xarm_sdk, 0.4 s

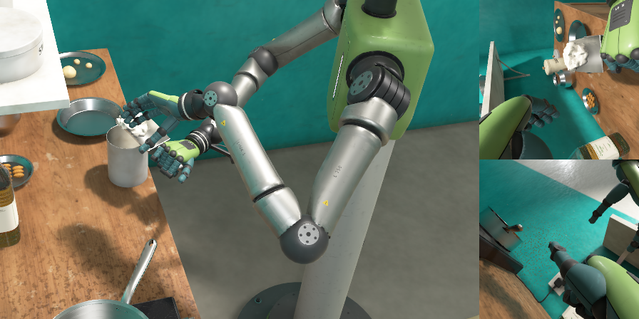R 508 218 109, 50 62 -61, 20 59 78, 0, tips 66 95 80, 22 41 60, 5 38 54, -12 39 47, -28 42 60. L 553 264 293, 70 38 -60, -43 90 7, 91, tips 15 6 124, 21 -100 125, 4 -99 125, -12 -99 122, -27 -97 106. Camera 323 1380 1179, 0 -77 -64, -99 -8 9
right.set_servo_cartesian([507.7, 218.0, 109.4, 127.9, 9.6, 148.9])
right.set_gripper_position(0)
right.move_thumb(66.2, 94.5, 79.5)
right.move_index(22.2, 40.6, 60.2)
right.move_middle(5.2, 37.8, 53.7)
right.move_ring(-12.3, 39.0, 47.0)
right.move_little(-28.3, 42.1, 60.5)
left.set_servo_cartesian([552.9, 263.6, 292.8, 173.8, 52.9, -159.4])
left.set_gripper_position(801)
left.move_thumb(15.1, 6.0, 124.5)
left.move_index(20.6, -99.5, 124.9)
left.move_middle(4.0, -99.5, 125.1)
left.move_ring(-12.1, -99.5, 121.8)
left.move_little(-27.4, -97.4, 105.9)

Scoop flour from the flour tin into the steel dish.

right.set_servo_cartesian([510.8, 213.4, 112.4, 128.0, 10.4, 149.1])
right.move_thumb(64.8, 95.3, 79.7)
right.move_index(22.2, 41.7, 57.5)
right.move_middle(5.0, 40.5, 54.0)
right.move_ring(-12.5, 40.3, 46.6)
right.move_little(-28.4, 42.4, 59.8)
left.set_servo_cartesian([552.8, 263.6, 292.8, 173.8, 52.9, -159.4])
left.set_gripper_position(802)
left.move_thumb(15.5, 6.5, 124.2)
left.move_index(20.6, -99.6, 124.9)
left.move_middle(4.0, -99.8, 125.5)
left.move_little(-28.0, -99.6, 104.7)
